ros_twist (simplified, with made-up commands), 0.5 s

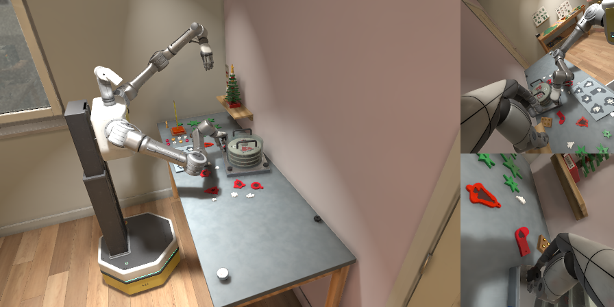R 683 -32 864, 25 -28 -93, 75 66 0, 11, tips 16 32 134, 16 70 135, 7 48 68, -11 46 60. L 687 306 1320, 1 0 -100, -4 100 0, 38, tips 14 -24 134, 25 -78 136, 7 -78 136, -11 -78 131. Base. Camera 183 -1620 1845, 27 81 -52, 94 -34 -3

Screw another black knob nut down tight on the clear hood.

right_twist: {linear: {x: 0.003, y: 0.003, z: 0.008}, angular: {x: 0.00, y: -0.01, z: 0.02}}
right_gripper: {position: 0.013}
right_thumb: {thumb_x: -0.013, thumb_y: -0.073, thumb_z: 0.030}
right_index: {index_x: -0.013, index_y: 0.073, index_z: 0.032}
right_middle: {middle_x: 0.000, middle_y: 0.000, middle_z: 0.000}
right_ring: {ring_x: 0.000, ring_y: 0.000, ring_z: 0.000}
left_twist: {linear: {x: 0.001, y: 0.000, z: 0.000}, angular: {x: 0.00, y: 0.00, z: 0.00}}
left_gripper: {position: 0.038}
left_thumb: {thumb_x: 0.000, thumb_y: 0.000, thumb_z: 0.000}
left_index: {index_x: 0.000, index_y: 0.000, index_z: 0.000}
left_middle: {middle_x: 0.000, middle_y: 0.000, middle_z: 0.000}
left_ring: {ring_x: 0.000, ring_y: 0.000, ring_z: 0.000}
cmd_vel: {linear: {x: 0.000, y: 0.000}, angular: {z: 0.000}}
